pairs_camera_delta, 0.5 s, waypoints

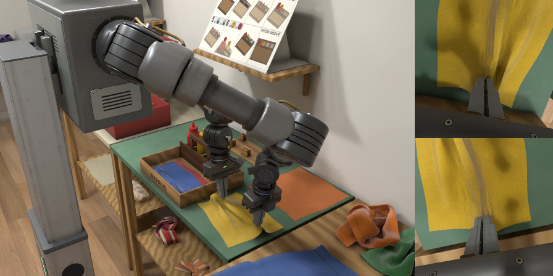R 154 252 1287, -6 82 56, 84 -26 47, 2. L 52 188 1429, 9 94 34, -84 25 -47, 3. Base. Camera 842, -3 -90 -44

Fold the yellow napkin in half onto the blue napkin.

R: position x=-1 y=-16 z=-8 rotation rx=-0.1 ry=+0.1 rz=+0.0 | L: position x=+0 y=-16 z=-8 grip=+1 | base forward=+0 left=+0 turn_left=+0.0
